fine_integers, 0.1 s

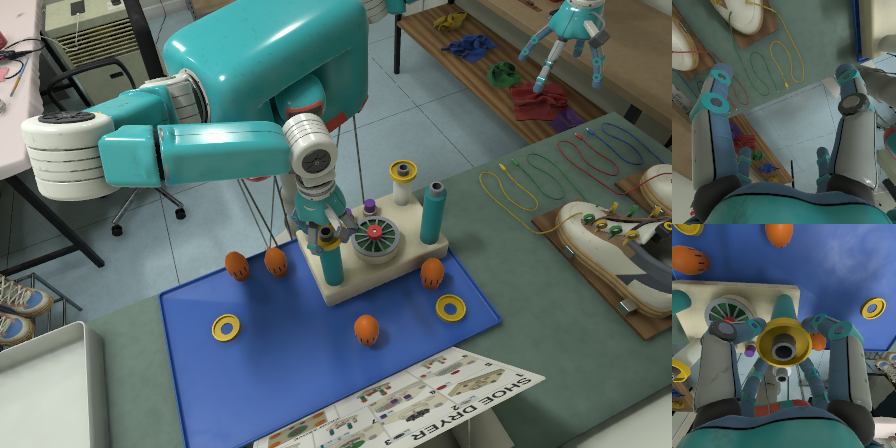R 396 -217 1026, 0 0 -100, -90 -45 0, 54, tips 0 -34 123, 34 0 123, 0 34 123, -34 0 123. L 521 298 1145, 0 0 -100, 0 -100 0, 126, tips 0 73 123, 73 0 123, 0 -73 123, -73 0 123. Base. Camera 761 -469 1631, -48 37 -80, 70 71 -9
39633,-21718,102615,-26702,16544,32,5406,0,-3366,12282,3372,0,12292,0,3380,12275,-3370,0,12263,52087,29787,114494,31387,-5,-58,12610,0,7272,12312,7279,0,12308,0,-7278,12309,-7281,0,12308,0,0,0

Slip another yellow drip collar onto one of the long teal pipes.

39622,-21686,102597,-26717,16557,56,5925,0,-3679,12290,3701,0,12304,0,3707,12285,-3688,0,12273,52120,29782,114482,31388,-4,-63,12610,0,7273,12311,7279,0,12308,0,-7278,12309,-7281,0,12308,0,-3,5
